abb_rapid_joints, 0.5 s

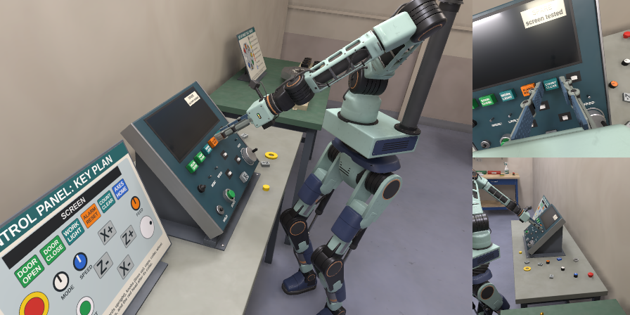R joints -70 47 -63 125 -41 5 106, 560 -15 1000, 59 -49 -65, -64 -77 0, 41. Torso joints 390. Base. Camera 991 962 1480, -39 -79 -47, -91 40 9
MoveAbsJ [-70.2,46.7,-63.4,125.4,-40.9,5.4,106.1], vmax, fine, tool0;
g_MoveTo 41.5;
Set_torso [389.8];
Set_base [0.0,0.0,0.0];

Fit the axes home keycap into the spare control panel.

MoveAbsJ [-70.3,38.6,-61.7,125.5,-41.2,10.2,103.0], vmax, fine, tool0;
